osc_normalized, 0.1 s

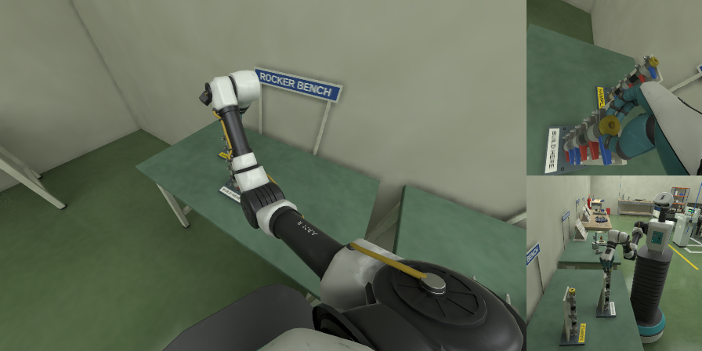R 652 -187 338, 1 7 -100, 100 0 1, 23, tips 13 28 124, 24 67 125, 6 66 125, -10 43 56, -22 42 51. Base. Head -26 44. Camera 87 -39 702, 62 -32 -72, -44 -90 2

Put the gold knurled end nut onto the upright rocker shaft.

[-0.005, 0.008, -0.001, 0.014, 0.002, -0.266, 0.82, 0.000, 0.000, 0.000, 0.000, 0.000, 0.000, 0.000, 0.000, 0.000, 0.000, 0.000, 0.000, 0.000, 0.000, 0.000, 0.000, 0.000, 0.000, 0.000, 0.000]
